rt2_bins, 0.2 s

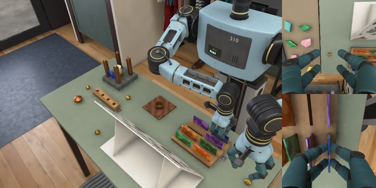R 285 133 59, 0 0 -100, -100 1 0, 0, tips 19 -7 130, 19 8 131, -19 8 131, -19 -7 131. L 476 324 251, 0 0 -100, 0 -100 0, 34, tips 19 25 131, 19 -25 131, -19 -25 131, -19 25 131. Base. Camera 902 434 895, -45 -59 -67, -74 67 -10

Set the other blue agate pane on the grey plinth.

0 128 128 134 128 128 128 255 128 128 128 128 128 128 128 128 128 128 128 128 128 128 128 128 128 128 178 128 128 128 128 128 128 128 128 128 128 128 128 128 128 128
